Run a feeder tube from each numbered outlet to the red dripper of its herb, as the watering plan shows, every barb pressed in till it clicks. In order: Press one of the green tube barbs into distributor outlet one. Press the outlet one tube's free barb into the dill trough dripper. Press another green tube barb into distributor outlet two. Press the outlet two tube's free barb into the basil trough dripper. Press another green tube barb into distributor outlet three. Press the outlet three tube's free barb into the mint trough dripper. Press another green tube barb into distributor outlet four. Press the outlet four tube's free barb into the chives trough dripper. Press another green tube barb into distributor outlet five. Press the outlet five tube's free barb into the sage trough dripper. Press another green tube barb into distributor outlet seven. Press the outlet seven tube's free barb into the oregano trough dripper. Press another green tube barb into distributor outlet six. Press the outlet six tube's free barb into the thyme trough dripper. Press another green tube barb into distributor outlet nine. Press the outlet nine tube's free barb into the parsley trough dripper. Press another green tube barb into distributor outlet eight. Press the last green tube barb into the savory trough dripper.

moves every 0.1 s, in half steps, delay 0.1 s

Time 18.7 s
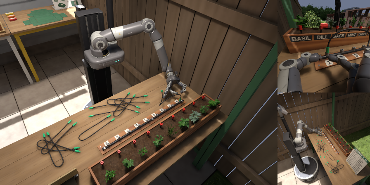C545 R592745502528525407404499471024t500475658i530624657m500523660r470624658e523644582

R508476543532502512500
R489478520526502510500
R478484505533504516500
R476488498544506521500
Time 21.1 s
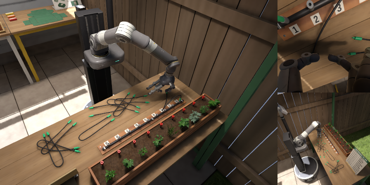C545 R560747504491600500402491483024t500476657i530625657m500523660r470625657e486621496

R502496500500502500500
R505494503500506500500
R518502512498518501500
R529514523496532501500e533516518
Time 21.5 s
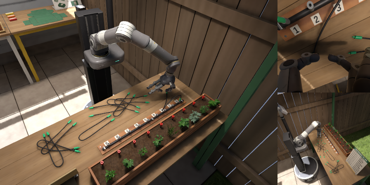C545 R562747505491600500401491490024t500476657i530625657m500523660r470625657e488621497

R535518535492540500500e539522519
R534514539489544502500e542516530
R528506531492538500500e533510526
R517506523494528499500e517512508
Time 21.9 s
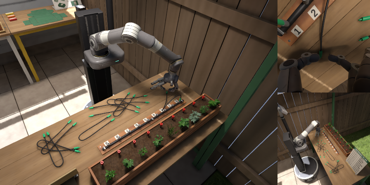C545 R569750512489599497403490521024t500476657i530625657m500523660r470625657e496625502

R508510510496516499500
R501514502498506500500
R501510502
hold
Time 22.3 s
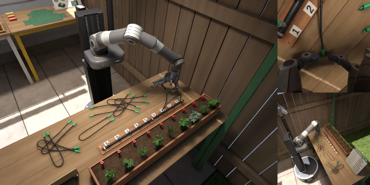C545 R571752514489599496405491529024t500476657i530625657m500523660r470625657e498627503

hold
R497516497500488500500t500503500m500497500
R493534496502476499500t500502499i500498502m500495498r500498501
R495536497502482499500t500502500i500499500m500497500r500499500
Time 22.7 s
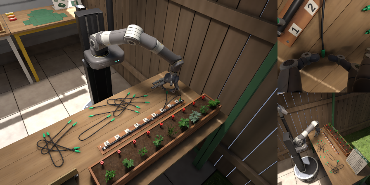C545 R570756513490599495402491520020t500477657i530625657m500521660r470624657e498629501

R498526500t500503499i500498502m500495498r500498502
R500518502t500502501i500500499m500498501r500502499
R500510500t500503501m500496501
R499504498t500503501m500497501
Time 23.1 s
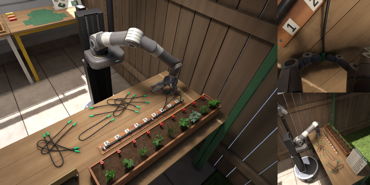C545 R570760513490599495402491517014t500479658i530621661m500517660r470625657e499632500

Rt500504500m500495500
Rt500504500m500495500
Rt500504500m500495500
Rt500501499m500497499
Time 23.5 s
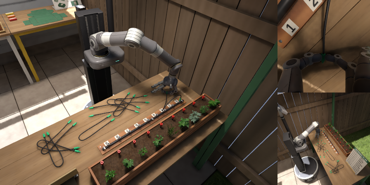C545 R570760513490599495402491517007t500483658i530619662m500513661r470624657e499632500

Rt500507495i500503498m500488492r500497502
R500492500t500512491i500499501m500479485r500494505
R500484500t500515490i500495504m500476483r500491508
R500472500i500491507r500492506
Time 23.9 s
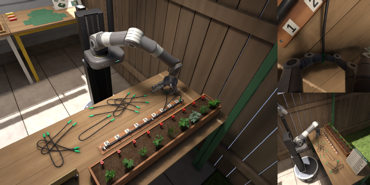C545 R570759513490599495402491517005t500484657i530619662m500512659r470616664e499631501

R500468500t500516491i500491506m500475483r500494504
R500478500i500493505r500495503
Ri500494504m500474483r500493504
Ri500492505m500474482r500492505
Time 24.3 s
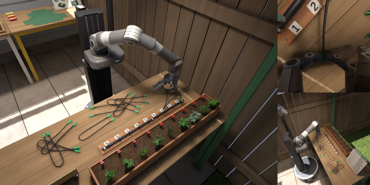C545 R570754513491599495402491517004t500484658i530609669m500512660r470609669e497628501

Ri500495503r500492505
Ri500496502r500493504
Ri500497501r500496502
hold
R500496500498500501500i500496502r500498501
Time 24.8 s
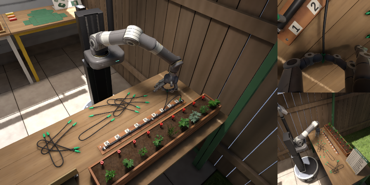C545 R570754513490599495402491517004t500484658i530602673m500512660r470600675e497628501

R502484499494498501500i500495502r500498501
R507470496486496499500
R514458491469490499500i500496502
R524452487457484498500
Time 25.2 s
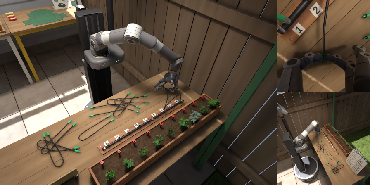C545 R571750512491599486401493516004t500484658i530597675m500512660r470598675e499623508

R527448488452480495500
R528446484448478494500
R529442480446476494500e520476572
R533440481446476494500
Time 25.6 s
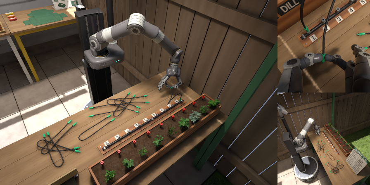C545 R577738508499587451400500501004t500484658i530596676m500512660r470598675e503615524

R536436480446478494500
R534434479446478494500
R533434475447476492500
R532438468448476492500
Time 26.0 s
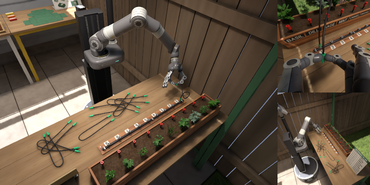C545 R585723502514561422401501483004t500484658i530596676m500512660r470598675e506613537

R534444459457482492500
R537454445466490494500e514516503
R540472425473496494500e518530484
R542492409479498493500
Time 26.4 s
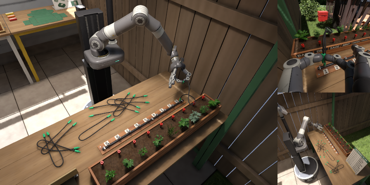C545 R594711491526536410404499472004t500484658i530596676m500512660r470598675e510616538

R542508407479498493500
R538518416479498493500
R533526428479498493500
R527530437481498494500
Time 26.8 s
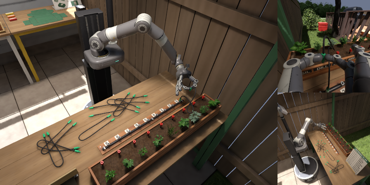C545 R603713472527520406404499472004t500484658i530595676m500512660r470598675e516629534

R522532450485498494500
R517530463486498497500
R512522476
R506514483
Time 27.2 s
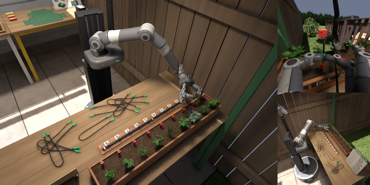C545 R607719461528509404404499472004t500484658i530595676m500512660r470598675e521641532

R502506490
hold
hold
hold
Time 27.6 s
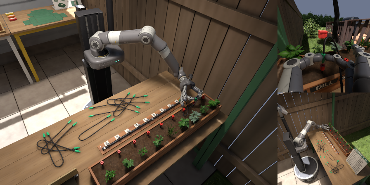C545 R608720460529508405404499471004t500484658i530595676m500512660r470598675e521642531

R498506500498500500500
R499512498
R500514500
R500510500
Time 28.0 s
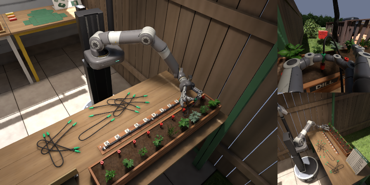C545 R608722459529507404404499471004t500484658i530595676m500512660r470598675e522644532

R498508500498500500500
R498510500i500499500m500474481r500499500
R498514501498500500500e503514497
R498518501496500499500e505522497
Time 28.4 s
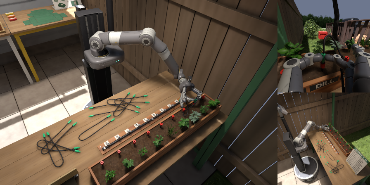C545 R608723460529505404404499471004t500484658i530594676m500511660r470597676e522646531

R498524501496500499500r500498501
R498526501498500500500t500517490m500473482
R498532501500500500500
R498536501
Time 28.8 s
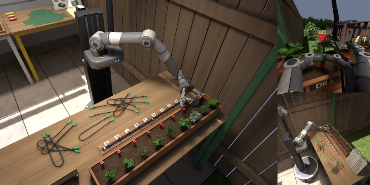C545 R608725460529502404404500471004t500485658i530594676m500511661r470595676e523650532

hold
hold
hold
R498516500
R498508500t500517489m500473481
